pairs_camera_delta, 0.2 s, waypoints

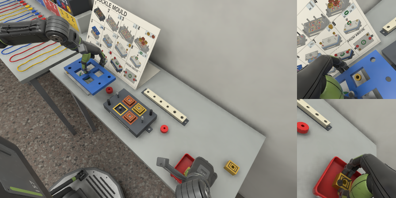R 149 261 580, -5 58 82, 67 -58 45, 31, tips 15 24 124, 24 70 125, 7 70 125, -10 42 56, -22 42 51. L -242 -140 737, -15 66 74, -66 49 -57, 65, tips 15 -7 125, 24 -87 125, 7 -87 125, -10 -43 56, -22 -42 51. Base. Camera 649, 4 -57 -82

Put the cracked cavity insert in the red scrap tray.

R: position x=+0 y=+1 z=+0 rotation rx=-0.1 ry=+0.0 rz=+0.0 grip=+12 thumb thumb_x=+0 thumb_y=-7 thumb_z=+0 index index_x=+0 index_y=+8 index_z=+0 middle middle_x=+0 middle_y=+7 middle_z=+0 ring ring_x=+0 ring_y=-1 ring_z=+4 little little_x=+0 little_y=-2 little_z=+4 | L: position x=+0 y=-1 z=-2 rotation rx=-0.3 ry=-0.1 rz=+0.1 grip=-15 thumb thumb_x=+2 thumb_y=-29 thumb_z=-4 index index_x=-1 index_y=+17 index_z=-1 middle middle_x=+0 middle_y=+16 middle_z=-3 ring ring_x=+0 ring_y=+0 ring_z=+0 little little_x=+1 little_y=+1 little_z=+1 | base forward=+0 left=+0 turn_left=+0.0
